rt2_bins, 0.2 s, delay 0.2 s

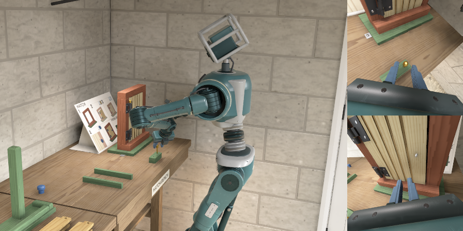R 497 -277 142, 85 38 -36, 41 -91 0, 14. L 375 -63 81, 42 -50 -76, -74 -67 2, 33. Base. Camera -299 1933 804, 28 -93 -25, -96 -29 4

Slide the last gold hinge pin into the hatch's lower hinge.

0 128 128 128 128 128 128 222 128 128 128 128 128 128 179 128 128 128
